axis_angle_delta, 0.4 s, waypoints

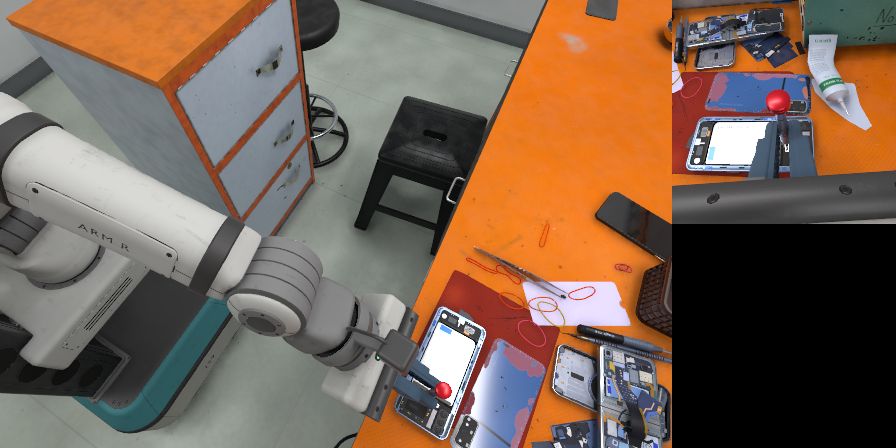R 143 -730 81, 3 -77 -63, -100 -4 0, 8. Camera 78 -651 516, 41 23 -88, 48 -88 -1

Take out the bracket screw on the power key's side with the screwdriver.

position: -0.2 0.0 -0.3; rotation: 0.06 0.03 1.00 9.1; gripper: 0.0
